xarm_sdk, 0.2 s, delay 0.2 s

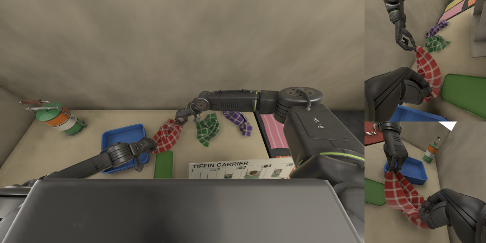R 443 3 946, -19 0 -98, 33 94 -6, 0, tips 14 38 102, 20 47 104, 6 46 104, -8 36 47, -18 35 43. L 305 158 912, 0 0 -100, -80 60 0, 0, tips 15 -46 99, 20 -45 104, 4 -45 103, -9 -36 47, -18 -35 43. Base. Head 0 60. Camera 120 1 1529, 50 0 -87, 0 -100 0
right.set_servo_cartesian([442.5, 2.9, 945.7, -176.3, -10.6, 159.8])
right.set_gripper_position(0)
right.move_thumb(13.8, 38.3, 101.7)
right.move_index(19.6, 47.2, 104.1)
right.move_middle(6.1, 46.3, 103.6)
right.move_ring(-8.5, 35.9, 47.0)
right.move_little(-18.3, 35.3, 42.5)
left.set_servo_cartesian([305.5, 157.7, 912.1, 179.8, -0.1, -126.7])
left.set_gripper_position(0)
left.move_thumb(14.5, -45.8, 99.2)
left.move_index(20.1, -44.9, 104.0)
left.move_middle(4.4, -44.6, 103.4)
left.move_ring(-8.6, -35.8, 47.4)
left.move_little(-18.3, -35.2, 42.9)
base.move(0.0, 0.0, 0.0)
head.move(0.0, 59.9)

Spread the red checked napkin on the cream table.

right.set_servo_cartesian([447.4, -3.3, 977.4, -177.0, -7.6, 156.2])
right.move_thumb(14.9, 53.4, 93.9)
right.move_index(18.2, 38.8, 100.5)
right.move_middle(4.9, 39.0, 99.7)
right.move_ring(-8.6, 36.1, 47.0)
right.move_little(-18.0, 35.3, 42.4)
left.set_servo_cartesian([326.7, 156.2, 952.8, 179.7, -0.2, -127.8])
left.move_thumb(18.6, -71.6, 78.9)
left.move_index(16.1, -27.2, 94.5)
left.move_middle(3.6, -27.8, 93.1)
left.move_ring(-8.7, -35.9, 47.3)
left.move_little(-18.0, -35.2, 43.2)
base.move(0.0, 0.1, 0.0)
head.move(0.1, 59.9)
